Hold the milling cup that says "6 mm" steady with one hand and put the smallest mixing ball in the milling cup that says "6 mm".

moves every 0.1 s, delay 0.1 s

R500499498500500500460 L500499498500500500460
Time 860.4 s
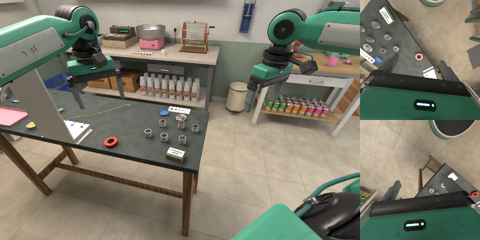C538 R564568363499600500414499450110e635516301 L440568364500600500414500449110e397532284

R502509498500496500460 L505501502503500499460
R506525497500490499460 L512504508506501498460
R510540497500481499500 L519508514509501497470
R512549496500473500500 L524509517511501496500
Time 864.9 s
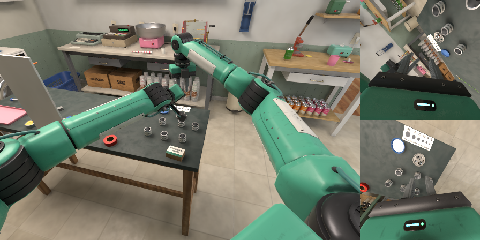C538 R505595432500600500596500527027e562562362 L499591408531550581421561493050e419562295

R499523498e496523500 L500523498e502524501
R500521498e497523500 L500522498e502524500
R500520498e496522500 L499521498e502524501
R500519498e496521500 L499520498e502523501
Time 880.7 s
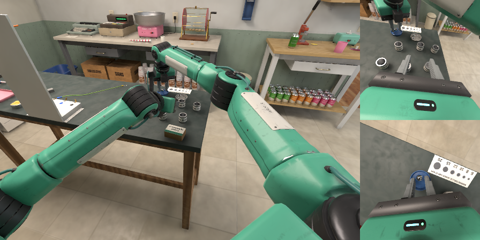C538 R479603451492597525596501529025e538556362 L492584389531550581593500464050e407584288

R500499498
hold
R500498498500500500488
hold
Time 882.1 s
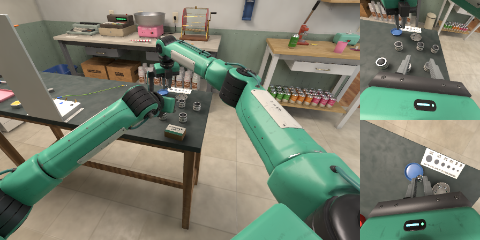C538 R486597446494598518596501529018e545554362 L492584389531550581593500464050e407584288

R536498473490500496500e531500499
R534498474490501497500
R527500478491501497500
R521504484493500498500
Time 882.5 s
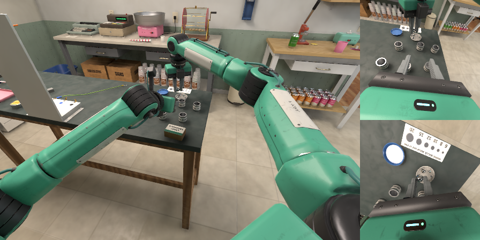C538 R501595436498600505596501528018e560554362 L491584389531550581593500464050e407584288

R512510490495500498500
R505514495
R501516497
R501514498
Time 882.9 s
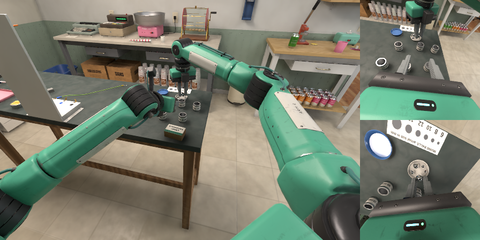C538 R505601432500600499596500528018e565556362 L491584389531550581593500464050e407584288

R500507498
R500502498501500501510
R499499498501500500508
R500499499500500500500
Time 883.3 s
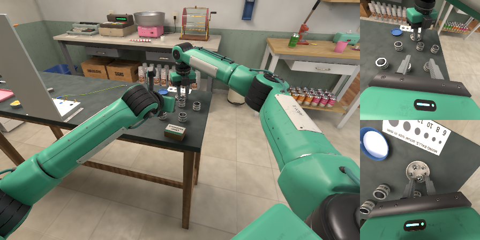C538 R505604432499600500596501528028e566558362 L491584389531550581593500464050e407584288

hold
hold
hold
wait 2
R500486498
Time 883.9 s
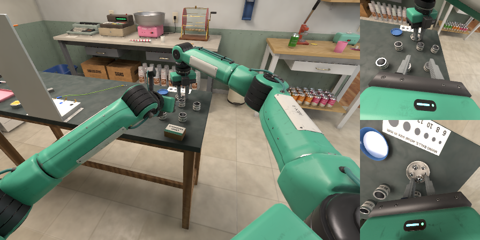C538 R505604432499600499596501528026e566558362 L491584389531550581593500464050e407584288

R500471497
R502460493e501482499
R505457486500500500524e509481497
R511461476
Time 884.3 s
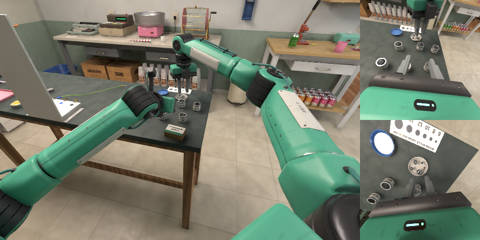C538 R506593431499600500596501528026e566555362 L492585389531550581593500464050e407584287

R514468468
R515472467
R514475469
R511479474
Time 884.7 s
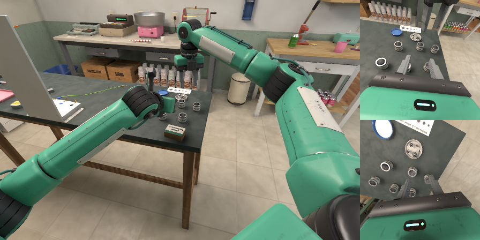C538 R511580419499600500596501528050e577550359 L491584389531550581593500464050e407584288

R507485481
R503492489
R501496495
hold
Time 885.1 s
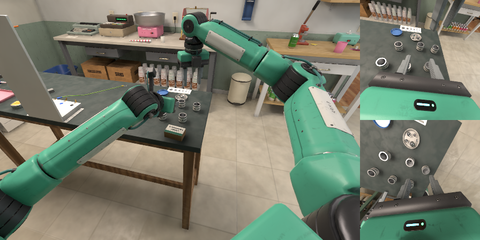C538 R514575413499600500596501528050e583549358 L491584389531550581593500464050e407584288

R500499499
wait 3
R499499499
hold
hold
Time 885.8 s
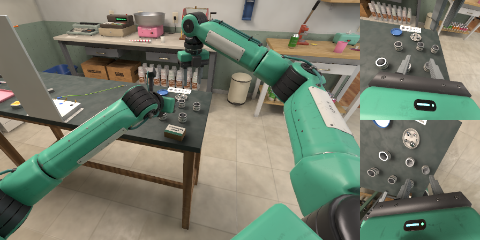C538 R514575413499600499596501528050e583549358 L491585389531550581593500464050e407584288

hold
hold
hold
hold
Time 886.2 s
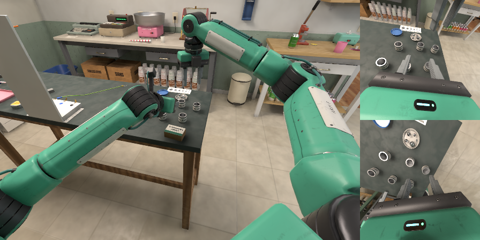C538 R514575413499600499596501528050e583549358 L491585389531550581593500464050e407584288

hold
hold
hold
hold
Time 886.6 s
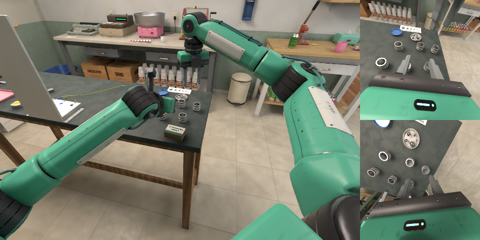C538 R514575413499600499596501528050e583549358 L491585389531550581593500464050e407584288

done
